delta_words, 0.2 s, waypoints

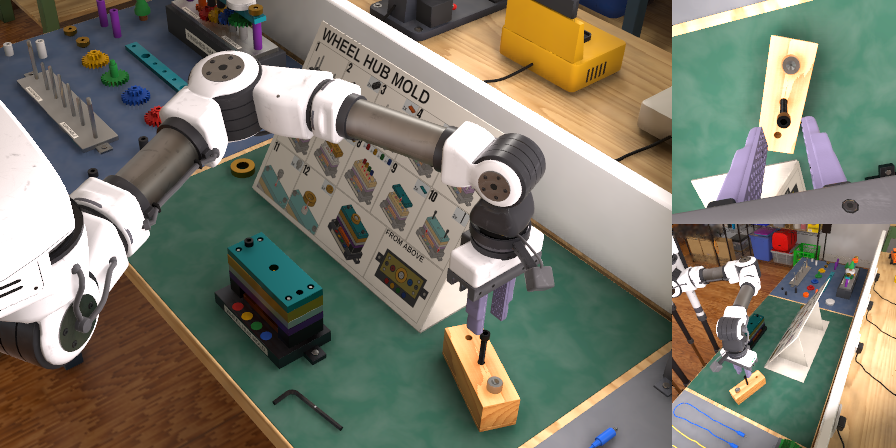R 188 847 843, 0 100 0, -79 0 -61, 31. Base. Camera 1861, 0 64 77, 100 0 0

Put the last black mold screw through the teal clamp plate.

R right 2 down 23 near 6 tipaway 0 B500500500
